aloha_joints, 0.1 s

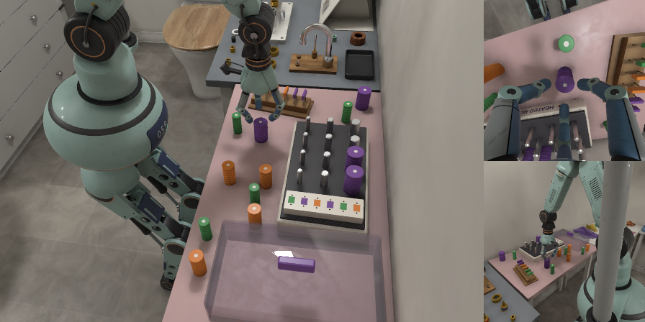R joints 0 18 129 -1 25 -44, 351 2 94, -1 -1 -100, 71 71 -1, 48, tips 0 -32 147, 27 16 146, -28 16 147. Torso joints 278. Base. Camera 499 -810 814, -17 65 -74, 98 18 -7
[-0.009, 0.317, 2.257, -0.017, 0.438, -0.764, 0.34, 0.000, -0.032, 0.147, 0.027, 0.016, 0.146, -0.028, 0.016, 0.147, 0.278, 0.000, 0.000, 0.000]

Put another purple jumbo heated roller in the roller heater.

[-0.009, 0.331, 2.258, -0.018, 0.423, -0.763, 0.32, 0.000, -0.030, 0.147, 0.025, 0.015, 0.146, -0.026, 0.015, 0.147, 0.278, 0.000, 0.000, 0.000]
